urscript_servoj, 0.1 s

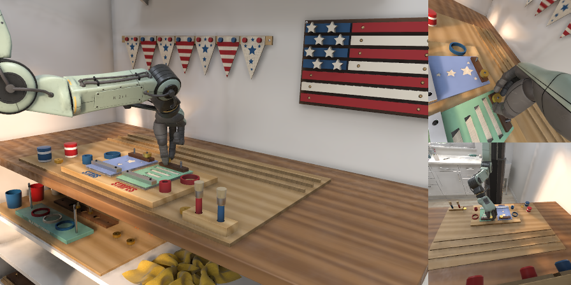R joints -9 8 87 31 -71 -53, 562 193 65, 1 3 -100, 52 85 3, 26, tips 17 33 148, 32 77 150, 8 79 150, -13 48 74. Torso joints 780. Base. Camera 192 -825 380, 45 86 -24, 89 -45 2
servoj([-0.1618, 0.1413, 1.5209, 0.5345, -1.2310, -0.9273])
rq_move(198)
set_thumb([0.017, 0.033, 0.148])
set_index([0.032, 0.077, 0.150])
set_middle([0.008, 0.079, 0.150])
set_ring([-0.013, 0.048, 0.074])
set_torso([0.780])
set_base([0.000, 0.000, 0.0000])

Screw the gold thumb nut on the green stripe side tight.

servoj([-0.1638, 0.1388, 1.5204, 0.5259, -1.2268, -0.9284])
rq_move(243)
set_thumb([0.020, 0.039, 0.149])
set_index([0.031, 0.073, 0.151])
set_middle([0.008, 0.075, 0.150])
set_ring([-0.013, 0.049, 0.079])
